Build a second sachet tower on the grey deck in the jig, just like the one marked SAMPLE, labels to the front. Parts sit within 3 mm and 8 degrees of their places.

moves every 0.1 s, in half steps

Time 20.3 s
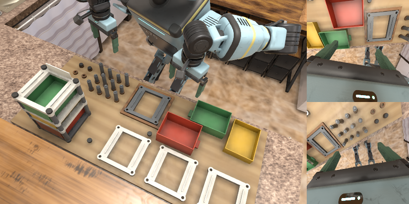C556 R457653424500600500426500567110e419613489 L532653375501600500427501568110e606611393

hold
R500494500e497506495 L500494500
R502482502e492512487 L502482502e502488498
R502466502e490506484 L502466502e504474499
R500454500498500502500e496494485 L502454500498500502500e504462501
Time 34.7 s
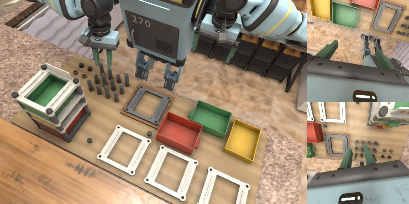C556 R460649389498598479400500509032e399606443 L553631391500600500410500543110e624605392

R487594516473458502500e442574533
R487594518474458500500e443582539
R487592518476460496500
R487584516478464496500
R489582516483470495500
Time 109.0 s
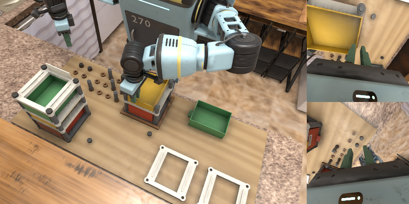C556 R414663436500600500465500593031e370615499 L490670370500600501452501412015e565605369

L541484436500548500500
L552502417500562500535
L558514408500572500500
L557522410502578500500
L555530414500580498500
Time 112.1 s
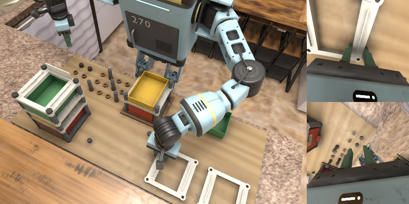C556 R414663435500600500465500593031e370616499 L515704328499600500409499541031e579630366

L493430517
L491414529
L490410537
L488406537
L490410537
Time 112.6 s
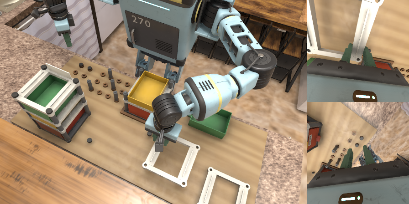C556 R414663435500600500465500593031e370615499 L513682335499600500409499541031e583619367

L490420537
L491442529
L492466521e497478504
L496486512
R500500500
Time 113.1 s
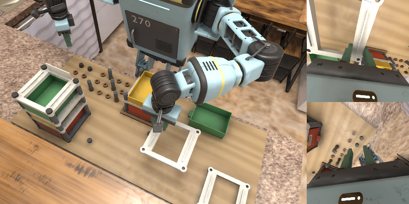C556 R414663435500600500465500593031e371615499 L511669342499600500409499541031e583612369

L500500500
hold
L498498502
L493490517
L488484538
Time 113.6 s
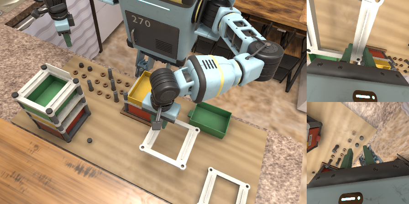C556 R414663435500600500465500593031e371615499 L510668344499600500409499541031e583612369

L479482564
L472486585
L468490594
L468494596e478480500
L468494598
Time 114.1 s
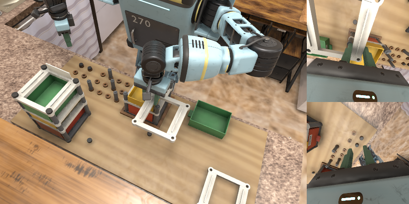C556 R414663435500600500465500593031e371615499 L502665368499600500409499541031e580608369

L468496598
L468496598
L470498596
L471500592e449480504
L472504585e448480506
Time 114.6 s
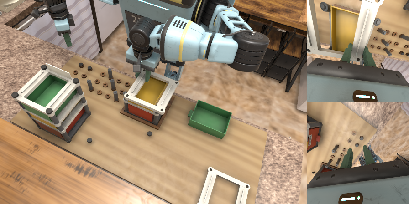C556 R414663436500600500465500593031e370615499 L494664393499600500409499541031e569603369

L479510564
L487512540
L495508519
hold
hold
hold
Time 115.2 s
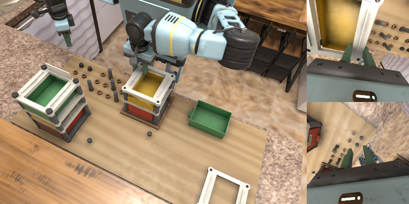C556 R414663435500600500465500593031e371615499 L492666401499600501409499541031e562602370

L500506500
L500512500
L500514500
L500510500
L500508500
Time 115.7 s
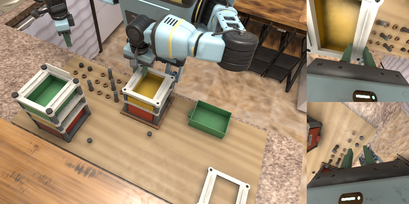C556 R414663435500600500465500593031e371615499 L492669401499600501409499541031e561604369

L500508500
L500510500
L500510500
hold
hold
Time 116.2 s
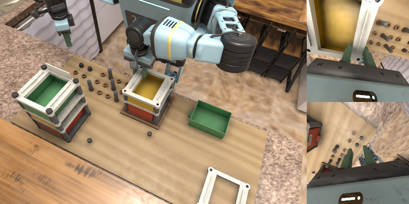C556 R414663436500600500465500593031e371615499 L492671401499600501409499541031e561605369

L500502500500500500515
hold
hold
hold
L500496500
